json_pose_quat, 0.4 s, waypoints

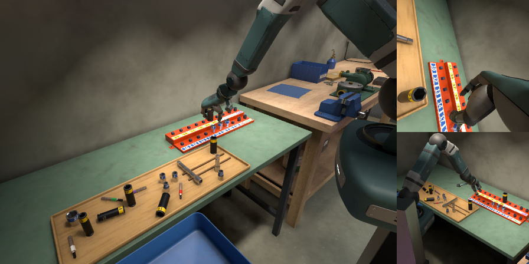R 609 -211 144, 4 -37 -93, 100 9 0, 27, tips 16 18 124, 15 76 125, 6 44 74. Base. Camera 239 556 554, 44 -75 -49, -87 -49 -3
{"arm": {"position": [0.609, -0.211, 0.144], "rotation": [0.139, 0.662, 0.726, -0.125], "gripper": 0.027, "thumb": [0.016, 0.018, 0.124], "index": [0.015, 0.076, 0.125], "middle": [0.006, 0.044, 0.074]}, "base": [0.000, 0.000, 0.000]}

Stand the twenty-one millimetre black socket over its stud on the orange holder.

{"arm": {"position": [0.578, -0.156, 0.121], "rotation": [0.157, 0.619, 0.759, -0.128], "index": [0.015, 0.075, 0.125], "middle": [0.007, 0.044, 0.073]}}
